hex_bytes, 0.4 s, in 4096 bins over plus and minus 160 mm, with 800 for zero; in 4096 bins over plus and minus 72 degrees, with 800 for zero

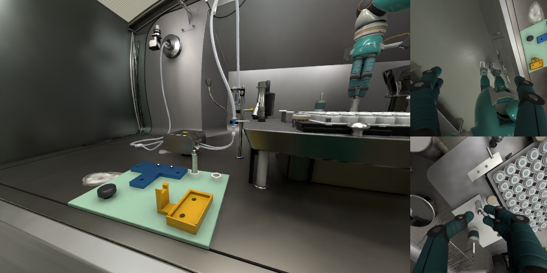R 464 -46 437, -3 100 -4, -73 -5 -69, 16, tips 0 -17 145, 12 17 147, -12 15 146. L -339 -157 -22, 0 100 0, 71 0 71, 126, tips 0 75 145, 12 -74 147, -12 -74 147. Base. Head -45 12. Camera 1090, 0 21 98, 100 0 0

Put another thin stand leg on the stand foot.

763C0A70680680478CCD98008008008007F37FF80080D7FF800800800800800800000800800800800800800800800800800800800800800
